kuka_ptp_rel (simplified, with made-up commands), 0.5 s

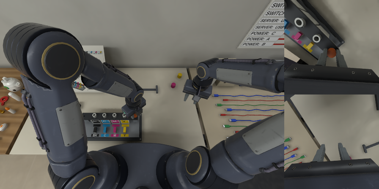R joints 20 17 21 118 -34 52 -135, 376 -246 971, 0 0 -100, 36 93 0, 38. L joints -41 39 -11 122 -20 32 91, 327 37 902, 0 0 -100, 65 -76 0, 25. Torso joints 542. Base. Head 0 57. Camera 42 -1 1545, 54 0 -84, 0 -100 0

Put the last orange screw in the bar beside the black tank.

L: PTP_REL {A1 -0.34, A2 -1.59, A3 0.30, A4 -0.21, A5 0.41, A6 1.87, A7 -0.22}
L: GRIP(34.9)
